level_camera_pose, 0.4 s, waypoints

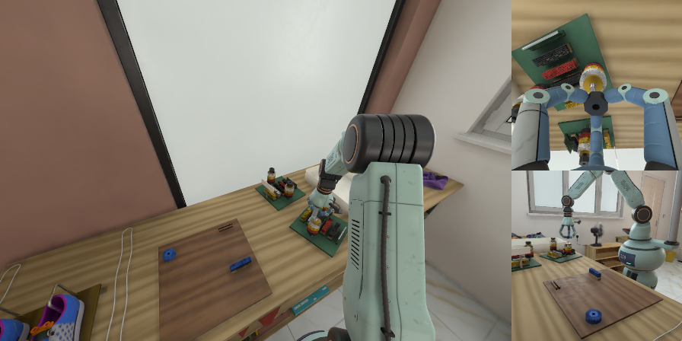R 274 615 515, -1 100 0, -100 -1 9, 28, tips 0 -22 132, 19 10 132, -19 10 131. Base. Camera 780, 0 58 81, 100 0 0
R569654379499600500400499509028t500500500i500500500m500500500 B500500500

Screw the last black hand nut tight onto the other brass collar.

R570657378500600499400500507013t500506497i490495494m510495494
